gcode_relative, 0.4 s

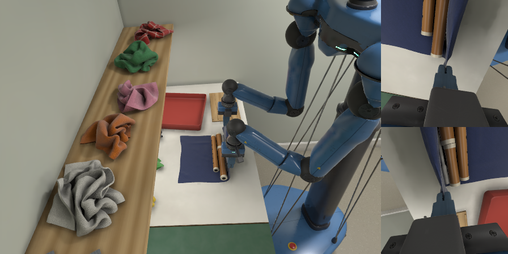R 356 -298 875, 8 -1 -100, 98 -16 8, 2. L 403 -26 873, 8 -2 -100, -98 17 -8, 2. Base. Camera 630 750 1855, -6 -73 -68, -98 16 -8

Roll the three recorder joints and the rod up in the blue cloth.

T1 G91 G1 X36.1 Y-5.3 Z-5.5 A-0.1 B1.8 C0.0 S5.0
T2 G91 G1 X35.5 Y-5.9 Z-5.1 A0.2 B1.6 C0.0 S3.0
